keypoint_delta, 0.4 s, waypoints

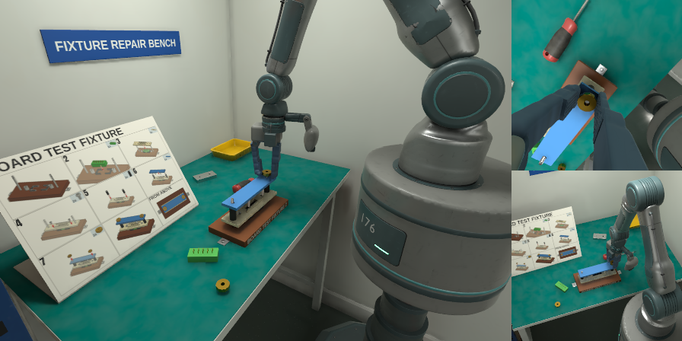R 47 374 764, -1 100 -1, 97 0 -24, 29. Base. Camera 483, 0 43 90, 100 0 0

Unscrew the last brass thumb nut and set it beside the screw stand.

R498500510511500466490501539 B500500500
